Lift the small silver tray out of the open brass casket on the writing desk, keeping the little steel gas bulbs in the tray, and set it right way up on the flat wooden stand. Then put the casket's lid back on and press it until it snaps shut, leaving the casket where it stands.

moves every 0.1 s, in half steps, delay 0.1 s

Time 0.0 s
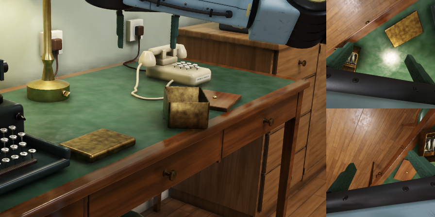C517 R586547595500600500401500484110e656503573 L492560559500600500401500485110e478515486

hold
L501500506500506500500
L506500517502514500500
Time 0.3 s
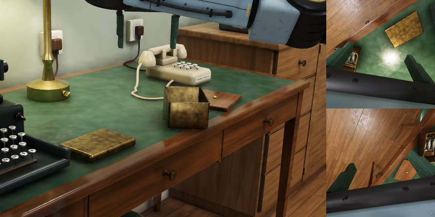C517 R586547595500600500401500484110e656504573 L492560559500600500401500486110e478515487

L513500534501526498500
L519498549503540497500
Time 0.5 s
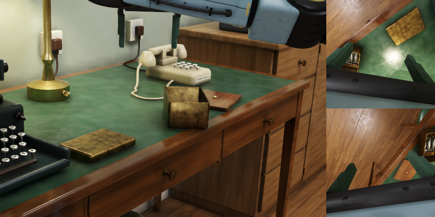C517 R586547595500600500401500484110e656503573 L493560562501600501400501495110e479514489

L524498562503552497500
L528500567505556497500
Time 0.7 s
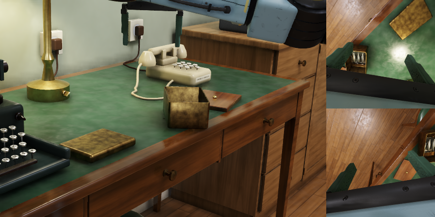C517 R585547595500600500401500484110e656503573 L496560569502600501401502514110e480511495

L529500571505558497500
L526498570505558497500e522480562
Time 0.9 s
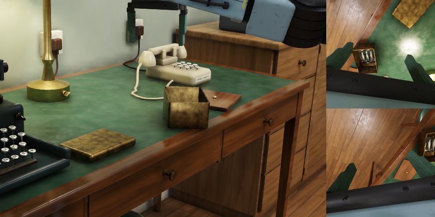C517 R586547595500600500401500484110e656503573 L499560576504600503406503535110e482509502

L526498570505558497500e526480561
L526498570505558497500
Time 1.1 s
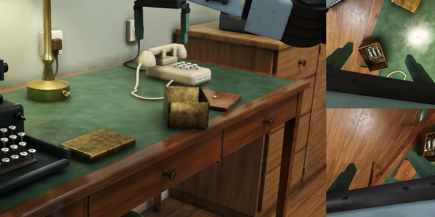C517 R586547595500600500401500484110e656503573 L501559584506600503416503555110e485507509

L528500569505560497500
L528504569505560497500
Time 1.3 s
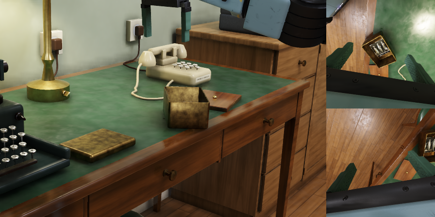C517 R586547595500600500401500484110e656503573 L504559591508600503431503572110e488507516

L528508567507558496500
L527512565507558496500
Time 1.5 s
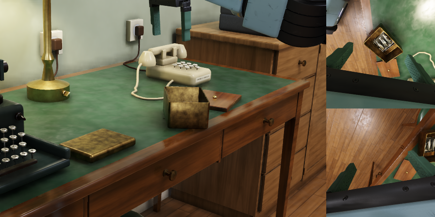C517 R586547595500600500401500484110e656503573 L507560599510599503448503585110e492507523

L526518561505556497500e543510561
L527522557505554497500e546508558
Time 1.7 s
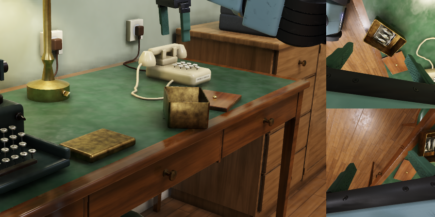C517 R585547595500600500401500484110e656503573 L510562606512599502468502595110e497509530

L522520544503544497500
L514514529504530499500
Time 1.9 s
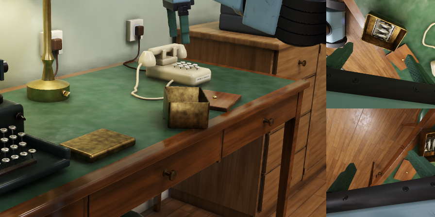C517 R586547595500600500401500484110e656504573 L513564611514599501485501599110e502510536

L506508517504516499500
L501504506502506500500
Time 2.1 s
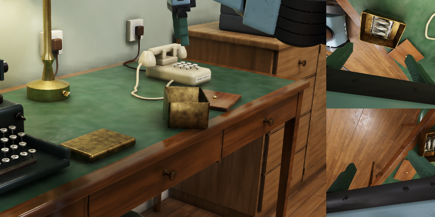C517 R586547595500600500401500484110e656504573 L514565613514599501491500600110e504511537

hold
L500500500
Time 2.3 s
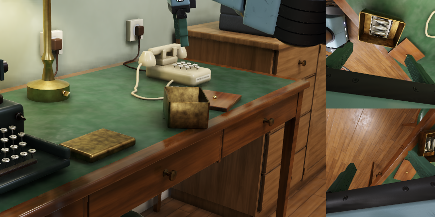C517 R586547595500600500401500484110e656504573 L514565613514599501492500600110e504511538

hold
R500506500 L500504500
R500518500e500518500 L500518500e500518500
R500536500e500536500 L500536500e500536500
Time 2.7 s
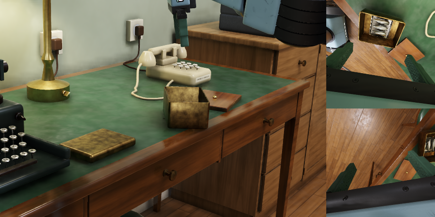C517 R586549595500600500401500484110e656505573 L514567613514599501492500600110e504512538

R500548500e500546500 L500550500e500548500
R500554500e502548501 L500554500e500550500
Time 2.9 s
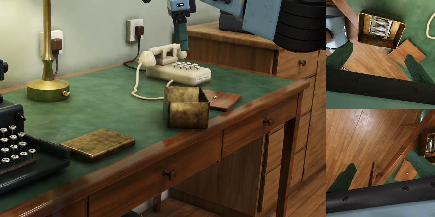C517 R585553595500600500401500484110e656510573 L514571613514599501492500600110e504518538

R500550500e500548502 L500550500e500548500
R500546500e500546502 L500544500e500544500
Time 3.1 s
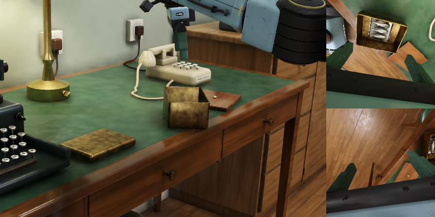C517 R586558595500600500401500484110e656515574 L514577613514599501492500600110e504523538

R500534500e500538498 L500534500e500538500
R500518500e500524498 L500518500e502526500
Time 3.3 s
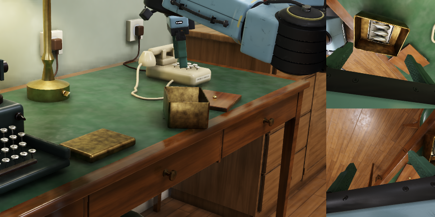C517 R586564595500600500401500484110e656520574 L514582613514599501492500600110e503527538

L500504500
hold
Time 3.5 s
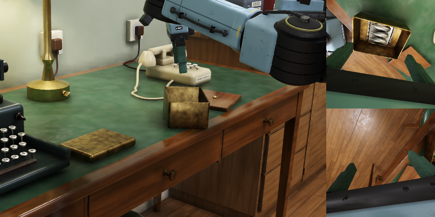C517 R586564595500600500401500484110e656521573 L514583613514599501492500600110e504529538

hold
hold
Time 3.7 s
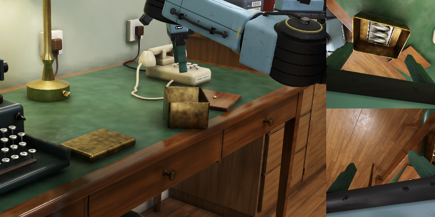C517 R585564595500600500401500484110e656521573 L514583613514599501492500600110e504528538

L502508500501502496496
L504516499501500489500
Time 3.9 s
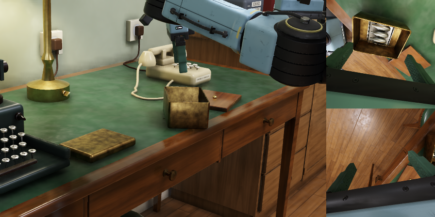C517 R585564595500600500401500484110e656521573 L514583613515599501492500600110e503529537

L508528500501500481500
L513540501501500473500
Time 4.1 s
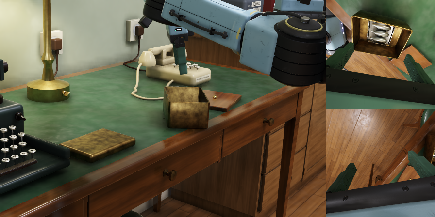C517 R586564595500600500401500484110e656521573 L515586613522598502492500600106e502531537

L515546500502500467500
L514550498504500466500
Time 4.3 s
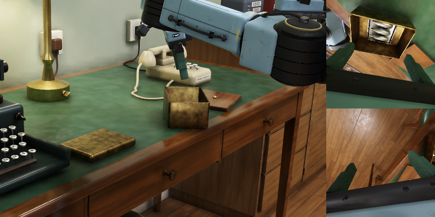C517 R586564595500600500401500484110e656521573 L516590613530595502492500600106e502536537

L510560499502500475500
L506568500501500487500
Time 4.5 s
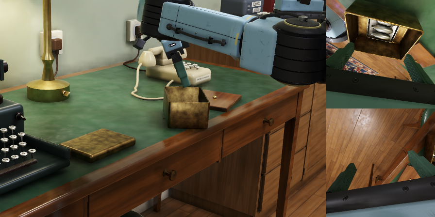C517 R585564595500600500401500484110e656521573 L517597613543590503492500600106e501541537

L506572500501500496500
L502572500e505530505
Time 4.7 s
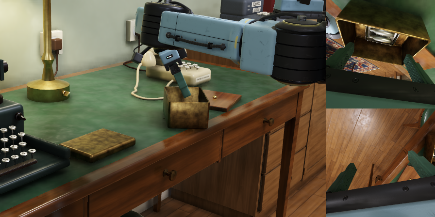C517 R586564595500600500401500484110e656521573 L518605613545589503492500600106e502546537

L500560500e508524506
L498546500500500500500e508520506
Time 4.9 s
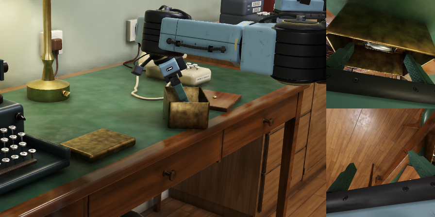C517 R585564595500600500401500484110e656521573 L518612612545589503492500600106e502548538

L500536500
L500528500
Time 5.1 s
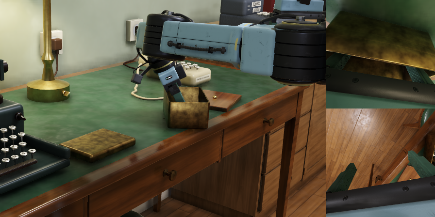C517 R586564595500600500401500484110e656521573 L518616612545589503492500600106e503550539

L500514500
hold
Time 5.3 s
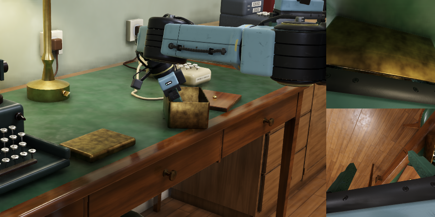C517 R585564595500600500401500484110e656521573 L518618612545589503492500600106e504552539

L500500500
L498500500500500500477
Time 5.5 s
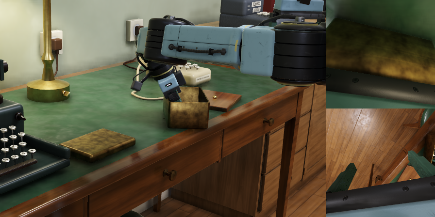C517 R585564595500600500401500484110e656521573 L518618612545589503492500600106e504551539

hold
L500500500
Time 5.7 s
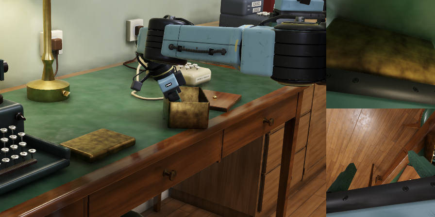C517 R585564595500600500401500484110e656521573 L518618612545589503492500600090e504552539

hold
hold
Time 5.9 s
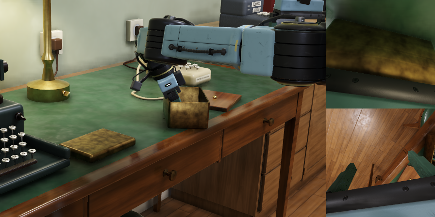C517 R585564595500600500401500484110e656521573 L518618612545589503492500600090e504552539

hold
L500488500
L500474500
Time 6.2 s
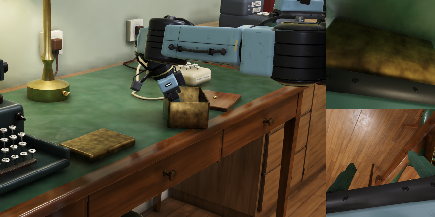C517 R585564595500600500401500484110e656521573 L518617612545589503492500600089e503551539

L500452500
L500434500
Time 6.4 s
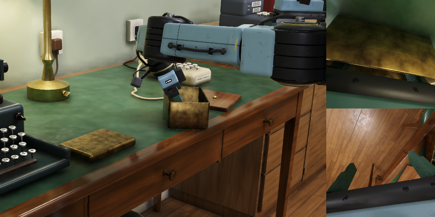C517 R585564595500600500401500484110e656521573 L518613612545589503492500600089e502549538

L500420500
L502420501e495458495
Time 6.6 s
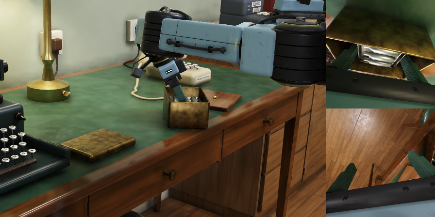C517 R585564595500600500401500484110e656521573 L518604613545589503492500600089e501545537

L506430509500492500500
L513444519500482500500
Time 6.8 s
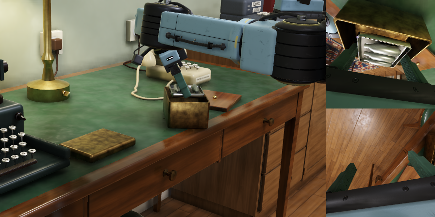C517 R585564595500600500401500484110e656520573 L519596613545589505490500599089e501541537

L522472536500468500500
L529492550500456498500
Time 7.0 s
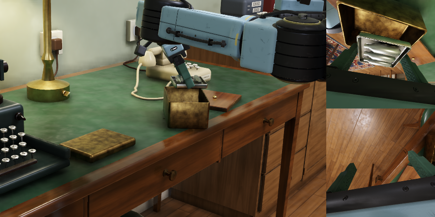C517 R585564595500600500401500484110e656520573 L521593617544589509479500598089e502539537

L535504555500450498500
L535508557500448500500e519490516
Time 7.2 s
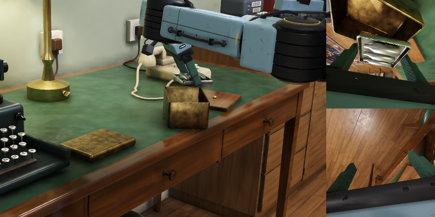C517 R585564595500600500401500484110e656520573 L525594624541589519457501590089e503539539

L533508557500448500500
L533508557500448500500
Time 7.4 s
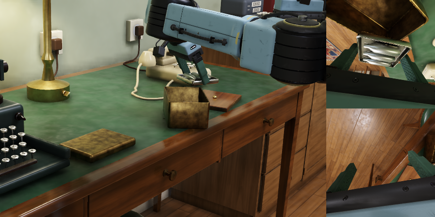C517 R586564595500600500401500484110e656521573 L529595631536589527440501580089e506538541

L531508558500448500500
L531510556500448502500
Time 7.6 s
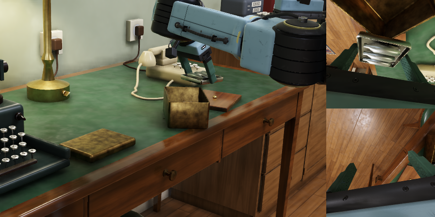C517 R585564595500600500401500484110e656521573 L532595635532589532429501570089e509538544

L530508554500448502500
L530508554500448500500
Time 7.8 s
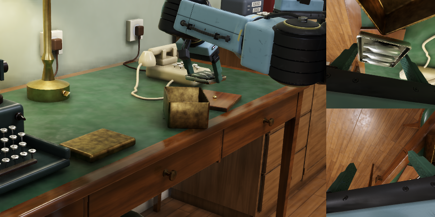C517 R585564595500600500401500484110e656521573 L536597643523589539414500551089e514537547

L528512551500448500500
L526520543500454500500
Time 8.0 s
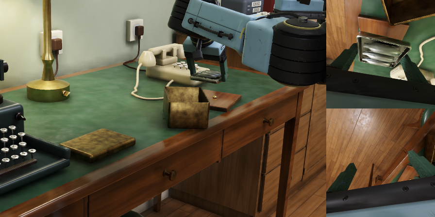C517 R585564595500600500401500484110e656521573 L538598647517589541408500538089e520538551

L522534538500468500500
L521548532500484500500
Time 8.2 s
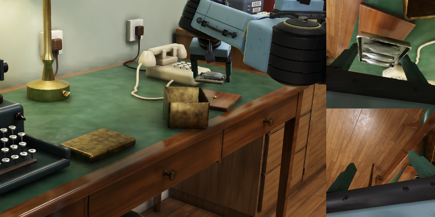C517 R586564595500600500401500484110e656521573 L541602652511589543403500525089e527540554

L517558525500494500500
L511558518
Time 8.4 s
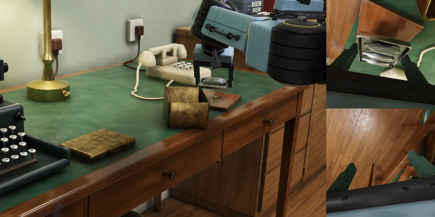C517 R586564595500600500401500484110e656521573 L543607654511590543403500523089e533546557

L507546511
L503532505
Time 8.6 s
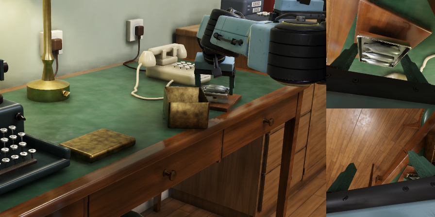C517 R585564595500600500401500484110e656521573 L543613655511589543403500523089e539550558

L500522502
L500516500
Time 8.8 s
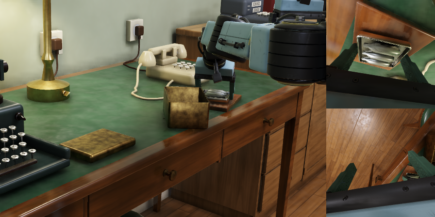C517 R585564595500600500401500484110e656521573 L543615656511589544403500523090e541553558

L500510500
hold
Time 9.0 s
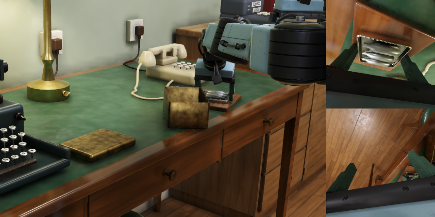C517 R586564595500600500401500484110e656521573 L543615656510589544403499523090e542553558

hold
L501510498
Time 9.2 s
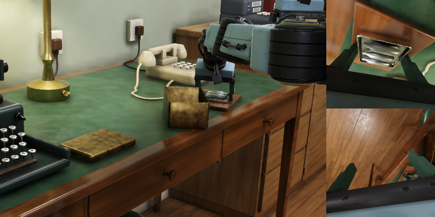C517 R586564595500600500401500484110e656521573 L543615656510589544403499523089e543553558

hold
hold
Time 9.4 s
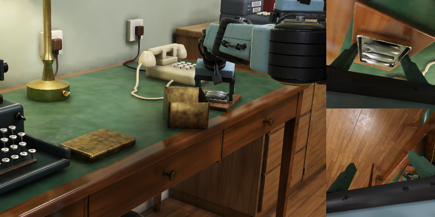C517 R586564595500600500401500484110e656521573 L543615656510589544403499523089e542553558

L501506498500500498520
L501504498
